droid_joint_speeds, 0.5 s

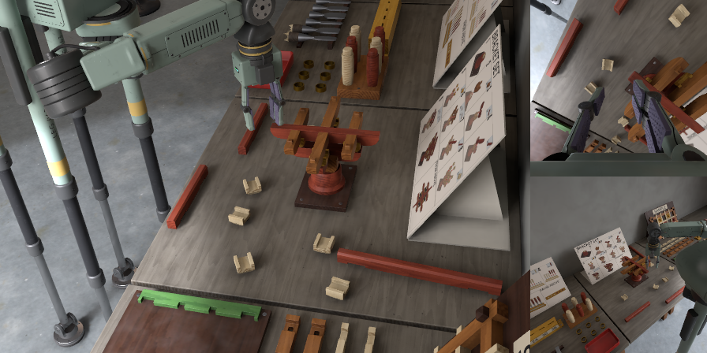R joints 63 108 -71 128 -65 93 -76, 569 37 194, 1 0 -100, 58 82 0, 46. Torso joints 586. Base. Camera 1242 -910 939, -46 64 -61, 84 53 -8

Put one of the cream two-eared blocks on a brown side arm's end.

[0.16, -0.12, -0.35, 0.35, -0.32, -0.28, 0.35, 0.62, 0.000, 0.000, 0.000, 0.000]
